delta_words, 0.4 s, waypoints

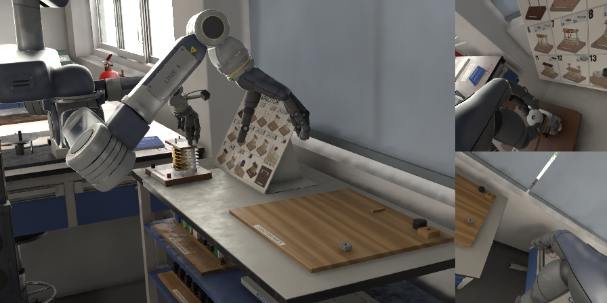R 70 292 1301, 0 100 0, 99 0 14, 96, tips 15 -12 123, 21 106 124, 4 106 125, -13 107 122, -28 104 102. L -146 517 2270, -1 100 0, -28 0 -96, 18, tips 17 -31 124, 25 -65 125, 5 -63 124, -10 -42 57, -22 -41 52. Base. Camera 651, -1 24 97, 100 5 0

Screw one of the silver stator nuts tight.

R right 0t500500500 L away 1 cw 13 close 15t501470487i497516494m500513494r499498499l500500499 B500500500
